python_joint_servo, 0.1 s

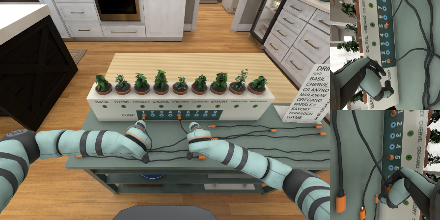R joints 34 34 -55 109 25 -104 60, 474 -165 840, 26 -57 -78, 91 42 -1, 0, tips 15 33 90, 16 41 91, 6 38 52. L joints 55 40 -75 120 49 -124 89, 444 133 897, 29 57 -77, -89 45 0, 8, tips 14 -25 90, 15 -54 91, 5 -37 62. Torso joints 286. Base. Head 0 45. Camera 117 0 1411, 65 0 -76, 0 -100 0
right.servo_j([0.599, 0.586, -0.965, 1.898, 0.439, -1.813, 1.046])
right.gripper.move(0.000)
right.move_thumb(0.015, 0.033, 0.090)
right.move_index(0.016, 0.041, 0.091)
right.move_middle(0.006, 0.038, 0.052)
left.servo_j([0.967, 0.691, -1.311, 2.095, 0.860, -2.160, 1.547])
left.gripper.move(0.008)
left.move_thumb(0.014, -0.025, 0.090)
left.move_index(0.015, -0.054, 0.091)
left.move_middle(0.005, -0.037, 0.062)
torso.move(0.286)
base.move(0.000, 0.000, 0.000)
head.move(0.000, 0.778)

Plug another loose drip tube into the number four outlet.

right.servo_j([0.550, 0.515, -0.928, 1.827, 0.391, -1.908, 1.142])
right.move_thumb(0.018, 0.050, 0.079)
right.move_index(0.020, 0.025, 0.078)
right.move_middle(0.006, 0.038, 0.053)
left.servo_j([0.967, 0.691, -1.311, 2.094, 0.860, -2.159, 1.547])
left.move_index(0.015, -0.053, 0.091)
